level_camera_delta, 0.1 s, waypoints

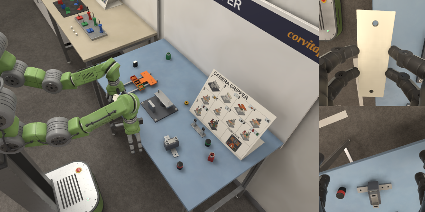R -136 993 636, 0 100 0, -26 0 97, 126, tips 18 -74 147, 18 74 147, -18 74 147, -18 -74 147. L -246 1040 910, 0 100 0, 87 0 49, 38, tips 18 29 146, 18 -25 146, -18 -25 146, -18 28 146. Base. Camera 1174, -1 77 64, 100 1 0

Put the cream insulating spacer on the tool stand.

R500492500 L501492500500499500485t500479492i500534485m500535485r500462484
